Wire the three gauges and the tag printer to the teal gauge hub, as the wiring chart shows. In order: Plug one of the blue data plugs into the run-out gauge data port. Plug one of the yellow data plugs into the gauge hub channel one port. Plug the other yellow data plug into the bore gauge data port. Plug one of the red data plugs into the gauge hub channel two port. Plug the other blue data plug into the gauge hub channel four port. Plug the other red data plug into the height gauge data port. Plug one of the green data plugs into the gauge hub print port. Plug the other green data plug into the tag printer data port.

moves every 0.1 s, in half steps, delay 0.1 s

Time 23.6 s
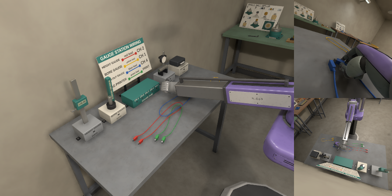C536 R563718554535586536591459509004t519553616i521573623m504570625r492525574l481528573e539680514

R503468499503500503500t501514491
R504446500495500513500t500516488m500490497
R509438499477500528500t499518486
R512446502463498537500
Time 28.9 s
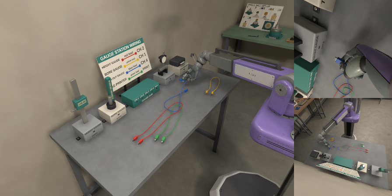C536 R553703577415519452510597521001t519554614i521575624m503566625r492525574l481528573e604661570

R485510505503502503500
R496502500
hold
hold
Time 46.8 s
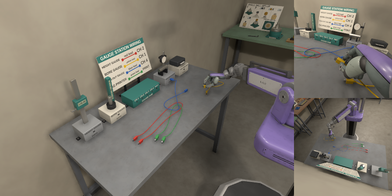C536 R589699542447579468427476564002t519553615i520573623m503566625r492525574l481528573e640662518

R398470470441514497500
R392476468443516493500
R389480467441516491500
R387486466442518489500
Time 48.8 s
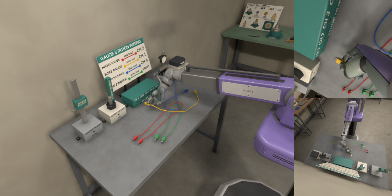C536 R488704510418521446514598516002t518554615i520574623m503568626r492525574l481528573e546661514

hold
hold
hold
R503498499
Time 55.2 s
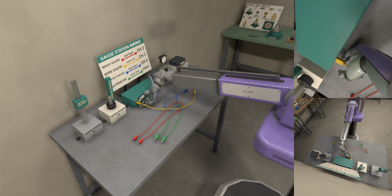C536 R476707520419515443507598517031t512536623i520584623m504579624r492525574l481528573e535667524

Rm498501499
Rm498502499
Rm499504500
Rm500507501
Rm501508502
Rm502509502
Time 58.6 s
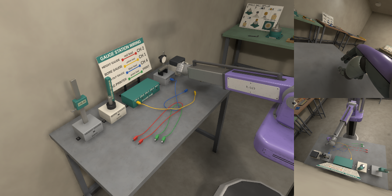C536 R594706575541588525591462486022t515542621i520580624m505579624r492525574l481528573e563668543

hold
hold
hold
B501502500
B502511500
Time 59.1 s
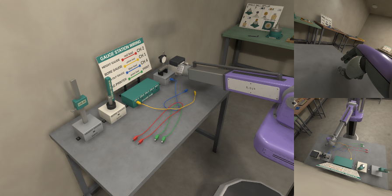C536 R596707575543587525590460484022t515542621i520580624m505578624r492525574l481528573e564670543

B504524500
B507538500
B509548500
B511556500
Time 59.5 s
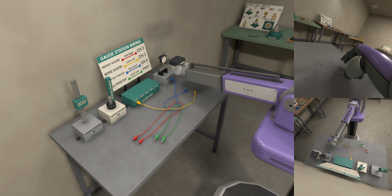C536 R589707570543587525590460484022t515542621i520580624m505579624r492525574l481528573e557670538

B511562501
B512565501
B512564500
B511559500
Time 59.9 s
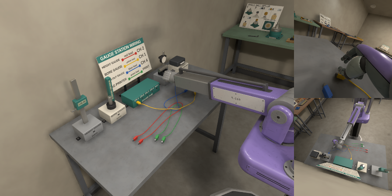C536 R569707554543587525590460485022t515542621i520580624m505578624r492525574l481528573e537670522

B510551500
B508542500
B506530500
B503517500
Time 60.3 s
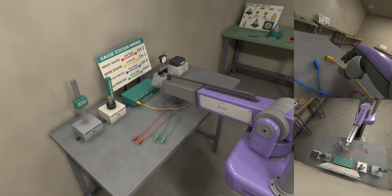C536 R551707539543587525590460484022t515542621i520580624m505578624r492525574l481528573e519670508

hold
hold
hold
hold
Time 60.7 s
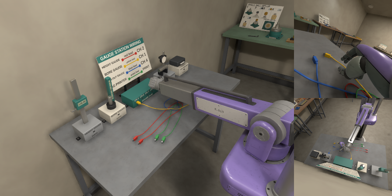C536 R548707537543587525590460484022t515542621i520580624m505578624r492525574l481528573e516670505

hold
hold
hold
R518492504
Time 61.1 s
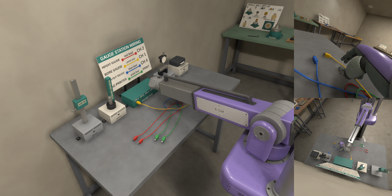C536 R548707537543587525590460484022t515542621i520580624m505578624r492525574l481528573e516670505

R538484512
R561480521
R576482524
R574498526
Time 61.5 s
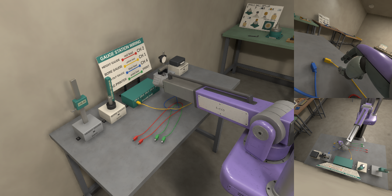C536 R557705540543587525590460484022t515542621i520580624m505578624r492525574l481528573e522668507

R559516524
R533528519
R517528513
R504516506
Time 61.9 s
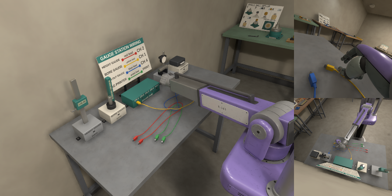C536 R567708545543587525590460484022t515542621i520580624m505578624r492525574l481528573e532670511

hold
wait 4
R499500497
hold
hold
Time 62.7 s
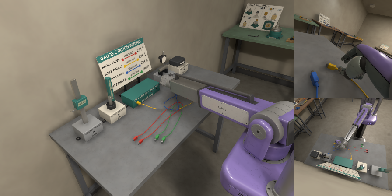C536 R567710545543587525590460484022t515542621i520580624m505578624r492525574l481528573e532672512

hold
Rt503514492i501505499m499509499
hold
Rt503511494
hold
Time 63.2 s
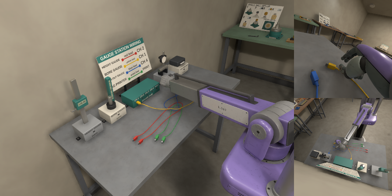C536 R567710545543587525590460484017t517552616i521584623m505585623r492525574l481528573e532672512

hold
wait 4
R505508515501500498500
R508520531
R508532529
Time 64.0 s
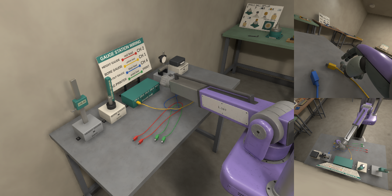C536 R567710546543587525590460484015t519556614i521585623m504587623r492525574l481528573e532673513

R506534517
R504530506
R502524501
R501512498
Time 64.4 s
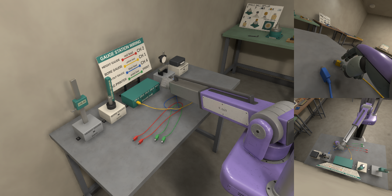C536 R568717551544586525590459484015t519556614i521585623m504587623r492525574l481528573e533679517

hold
hold
Ri500493500m500493500
Ri500486501m499487501
Rm499487501
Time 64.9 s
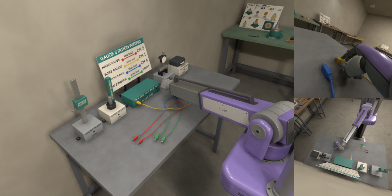C536 R568719551544586526590459484014t519556614i521583623m504586623r492525574l481528573e533681517

Ri499487500m500487501
Rt500501499i499481498m500488499
Rt500503498m501485498
R500504500t501506496m501483496
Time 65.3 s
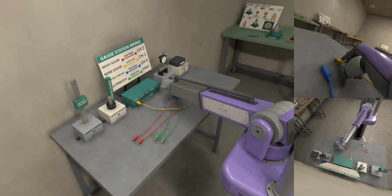C536 R568718550544586526590459484005t518553616i521574624m504572625r492525574l481528573e533680517

Rt501511493m501482495
Rt502515490m501481493
hold
hold
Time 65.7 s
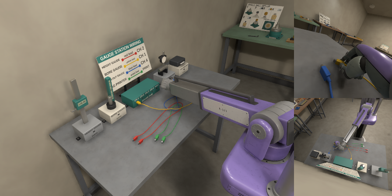C536 R569718550544586525590459484004t518551616i521571624m504569625r492525574l481528573e533680517

R500482500504500501500t500506497
R496454494505500504500t499510495
R478428479503496514500t498515493i499487498m500487495
R456420464500490528500t496521489m500490496
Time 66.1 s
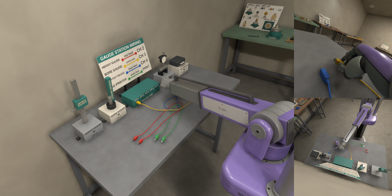C536 R568714550543586527590460484002t521549617i521570624m505563624r492525574l481528573e533677516

R439426451493484540500t495526484m501490496
R429440445486480548500t495529479
R424454441482476553500
R419462437480474552500
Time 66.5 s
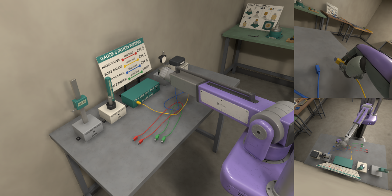C536 R555700541518595526598483494002t519553616i520574624m504567625r492525574l481528573e532655505

R412470433480472552500t502503496
R407476429481472551500t505504494m501482494
R405482428482472549500t506506491
R403486427482470547500t503514487m500488495
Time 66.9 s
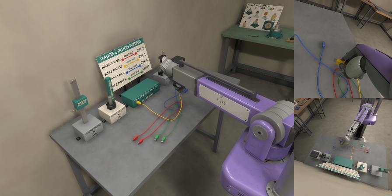C536 R536694527479597513597519512003t520550617i521570624m505565624r492525574l481528573e534639493

R405492428481470544500t500521485m500494497
R405498428481470544500t497527484m500496498
R401502429481472544500
R401506429481472544500
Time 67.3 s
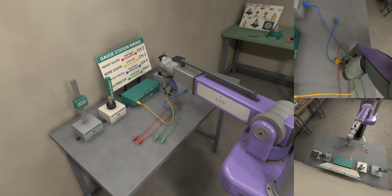C536 R515692512450586494582550527001t522551614i521572624m505563623r492525574l481528573e533635483

R401510429479474544500t496506499
R402514431477474543500t495507498m500489496
R399520432477476545500t493509497
R401526435477478545500t493514493i500488498m501489496
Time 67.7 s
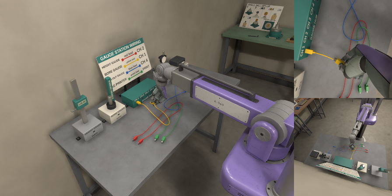C536 R494693496430566472558575531003t519550618i521571624m504566624r492525574l481528573e530638478

R400532437474480546500t495519489i500490498
R401536446475484544500t497521487m501488495
R410540460478488536500
R424540474482492525500
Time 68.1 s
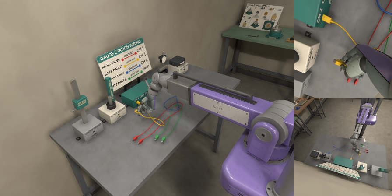C536 R472698483419536453528593523003t513551618i521570623m505568625r492525574l481528573e523651478

R445534492489494513500
R462526505
R481516506
hold
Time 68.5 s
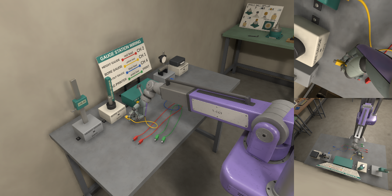C536 R460704480418522447516597516003t513551618i521571623m504568625r492525574l481528573e515661481

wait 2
R502498501
hold
R502498501
R504498501
hold
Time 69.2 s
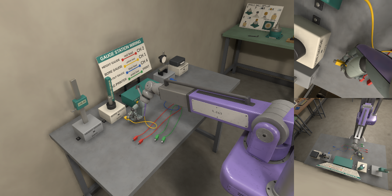C536 R459705480418522447516597516003t513551618i521571623m504568625r492525574l481528573e514662481

hold
hold
R489500511491500501500
R476504523483502500500
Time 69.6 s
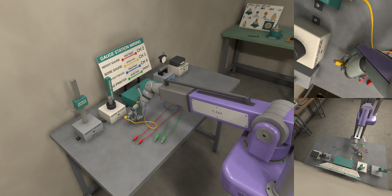C536 R459705480418522447516598515003t513551618i521571623m504568625r492525574l481528573e514662481

R469508531478504500500
R468510529480502501500
R474508524482502502500
R480504518487502501500
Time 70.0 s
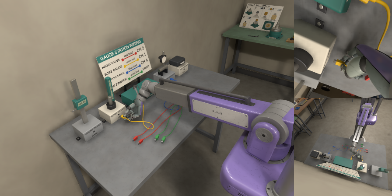C536 R452707486417514445516599501003t513551618i521571623m504568625r492525574l481528573e508666490

R492500510
hold
hold
hold
R500498500501502498500
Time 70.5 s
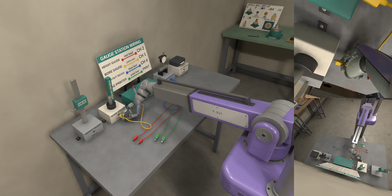C536 R450707488417511446515599496003t513551618i521571623m504568625r492525574l481528573e506668495

R499498502
R497498503501500498500
R496498505
R495498507
